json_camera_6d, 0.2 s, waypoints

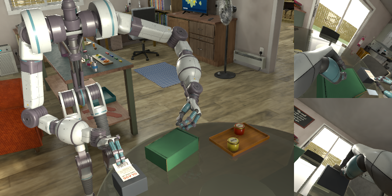R -120 291 1242, 46 73 -51, 16 -63 -76, 0, tips 21 51 152, 30 66 155, 6 67 154. L 171 131 1382, -67 70 -26, -57 -26 78, 8, tips 22 -44 152, 30 -72 154, 6 -74 154. Camera 881, -8 -90 -43
{"right": {"position": [-0.120, 0.291, 1.242], "rotation": [0.876, -0.270, 0.401, 0.156, -0.627, -0.763], "gripper": 0.000, "thumb": [0.021, 0.051, 0.152], "index": [0.030, 0.066, 0.155], "middle": [0.006, 0.067, 0.154]}, "left": {"position": [0.171, 0.131, 1.382], "rotation": [-0.478, -0.668, -0.571, -0.572, -0.256, 0.779], "gripper": 0.008, "thumb": [0.022, -0.044, 0.152], "index": [0.030, -0.072, 0.154], "middle": [0.006, -0.074, 0.154]}}

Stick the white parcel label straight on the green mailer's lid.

{"right": {"position": [-0.126, 0.271, 1.242], "rotation": [0.875, -0.270, 0.401, 0.156, -0.627, -0.763], "gripper": 0.000, "thumb": [0.022, 0.061, 0.149], "index": [0.030, 0.056, 0.151], "middle": [0.007, 0.061, 0.152]}, "left": {"position": [0.182, 0.127, 1.373], "rotation": [-0.514, -0.622, -0.591, -0.544, -0.296, 0.785], "gripper": 0.005, "thumb": [0.022, -0.041, 0.154], "index": [0.030, -0.075, 0.155], "middle": [0.006, -0.075, 0.155]}}
